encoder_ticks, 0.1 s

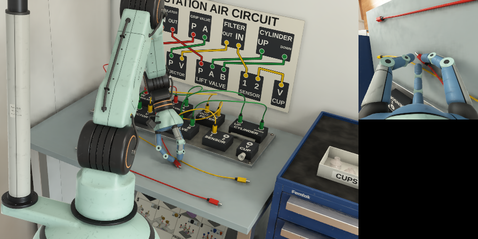R joints -5 31 114 -29 60 -20, 320 -75 32, -42 -45 -79, 53 58 -61, 16, tips 0 -17 146, 14 8 145, -13 8 145. Torso joints 261. Base. Camera -994 -445 934, 84 24 -49, 30 -95 6
1994,2395,3345,1716,2735,1819,16,0,-17,146,14,8,145,-13,8,145,261,0,0,2048

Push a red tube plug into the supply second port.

2008,2380,3376,1714,2678,1810,21,0,-18,147,16,9,147,-16,9,146,261,0,0,2048
